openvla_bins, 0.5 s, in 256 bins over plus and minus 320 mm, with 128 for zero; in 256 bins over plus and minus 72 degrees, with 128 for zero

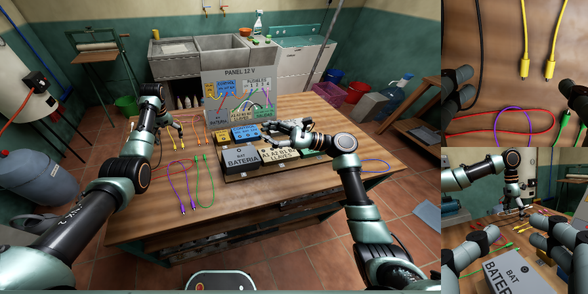R 156 -53 565, -95 -21 24, 31 -71 64, 31, tips 0 -24 145, 12 23 146, -12 23 146. L -247 -41 762, 0 66 75, 95 -23 20, 90, tips 0 57 146, 12 -50 147, -12 -50 147. Base. Head 0 48. Camera 617, 0 -67 -74

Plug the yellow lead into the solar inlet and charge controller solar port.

128 128 128 128 128 128 63 128 128 128 128 128 128 128 128 128 128 132 131 127 128 128 129 128 123 126 128 131 125 128 131 125 128 128 128 128 128
